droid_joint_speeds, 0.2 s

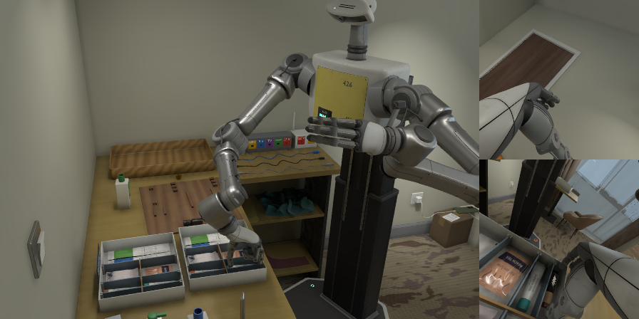R joints 58 10 -62 63 90 -86 -94, 566 58 66, 4 -2 -100, -86 51 -5, 52, tips 11 5 134, 17 97 135, 7 47 78, -11 44 69. L joints 7 67 0 129 9 -18 135, 592 328 609, 54 -84 -1, -79 -50 -35, 104, tips 9 10 133, 25 -112 135, 7 -113 135, -11 -113 131. Torso joints 860. Base. Camera 1276 918 930, -56 -71 -41, -79 62 1

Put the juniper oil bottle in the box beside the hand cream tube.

[-0.17, 0.53, 0.13, 0.89, -0.02, 0.24, 0.95, 0.50, 0.001, -0.007, 0.000, 0.000, 0.000, 0.000, 0.000, 0.000, 0.000, 0.000, 0.000, 0.000, 0.00, 0.00, 0.00, 0.00, 0.00, 0.00, 0.00, 0.00, 0.000, 0.000, 0.000, 0.000, 0.000, 0.000, 0.000, 0.000, 0.000, 0.000, 0.000, 0.000, -0.001, 0.000, 0.000, 0.00]
